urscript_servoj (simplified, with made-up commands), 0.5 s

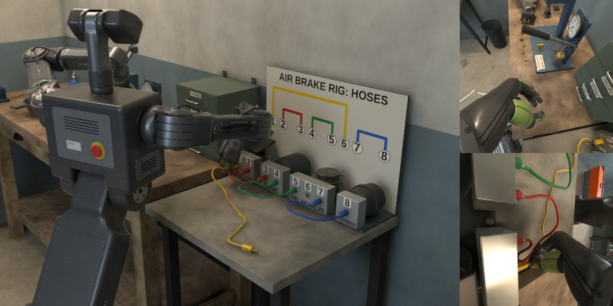R joints 78 18 -89 54 -73 89 5, 545 -81 60, 23 52 -83, -88 -26 -40, 0, tips 15 40 126, 24 50 126, 7 53 127, -10 43 56, -22 42 51. L joints 113 53 -90 136 -95 101 -6, 396 181 294, 41 -44 -80, -19 -90 40, 16, tips 15 -31 125, 24 -62 126, 6 -62 125, -10 -40 66, -21 -39 60. Torso joints 463. Base. Camera -1041 -977 816, 82 45 -36, 48 -88 -1
right: servoj([1.3655, 0.3202, -1.5594, 0.9497, -1.2751, 1.5529, 0.0813])
right: rq_move(255)
right: set_thumb([0.015, 0.040, 0.126])
right: set_index([0.024, 0.050, 0.126])
right: set_middle([0.007, 0.053, 0.127])
right: set_ring([-0.010, 0.043, 0.056])
right: set_little([-0.022, 0.042, 0.051])
left: servoj([1.9712, 0.9244, -1.5630, 2.3745, -1.6565, 1.7543, -0.1053])
left: rq_move(213)
left: set_thumb([0.015, -0.031, 0.125])
left: set_index([0.024, -0.062, 0.126])
left: set_middle([0.006, -0.062, 0.125])
left: set_ring([-0.010, -0.040, 0.066])
left: set_little([-0.021, -0.039, 0.060])
set_torso([0.463])
set_base([0.000, 0.000, 0.0000])

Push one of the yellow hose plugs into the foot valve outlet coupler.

right: servoj([1.3703, 0.2845, -1.5556, 0.8391, -1.2761, 1.5730, 0.0171])
right: set_thumb([0.023, 0.093, 0.092])
right: set_index([0.015, 0.024, 0.111])
right: set_middle([0.003, 0.026, 0.109])
right: set_ring([-0.010, 0.044, 0.056])
right: set_little([-0.021, 0.042, 0.051])
left: servoj([1.9687, 0.9196, -1.5651, 2.3677, -1.6592, 1.7532, -0.1078])
left: rq_move(212)
left: set_index([0.024, -0.063, 0.126])
left: set_middle([0.006, -0.063, 0.125])
left: set_little([-0.022, -0.039, 0.059])
